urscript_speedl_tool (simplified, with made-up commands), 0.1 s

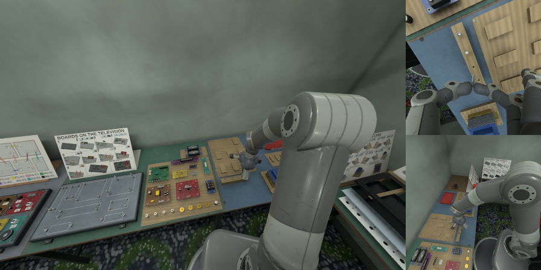R 246 724 446, 0 100 1, 23 -1 97, 2, tips 0 -15 158, 30 104 172, 0 10 160, -30 104 172. Base. Camera 824, 0 68 73, 100 0 0

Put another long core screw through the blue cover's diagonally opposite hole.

speedl(in_tool([-0.142, -0.011, -0.055, 0.03, 0.00, -0.83]), a=5)
rq_move(255)
set_thumb([0.000, 0.000, 0.000])
set_index([0.000, 0.000, 0.000])
set_middle([0.000, 0.000, 0.000])
set_ring([0.000, 0.000, 0.000])
set_base([0.000, 0.000, 0.00])
